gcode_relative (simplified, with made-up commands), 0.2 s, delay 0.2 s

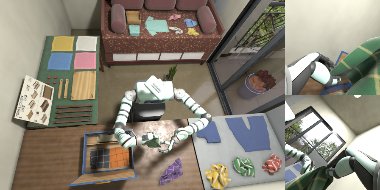R 509 -86 561, -6 73 -68, -6 68 73, 0, tips 12 28 105, 16 40 105, 2 38 105. L 556 -41 400, -11 -97 -21, -99 11 0, 22, tips 13 -21 104, 17 -57 105, 3 -56 105. Base. Camera 714 -291 1580, -44 13 -89, 10 99 9

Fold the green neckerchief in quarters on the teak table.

T2 G91 G1 X0.0 Y0.0 Z0.0 A0.0 B0.0 C0.0 S9.5
T2 M100 (thumb) 0.1 -3.2 0.1
T2 M100 (index) 0.0 2.8 0.1
T2 M100 (middle) 0.0 3.1 0.1
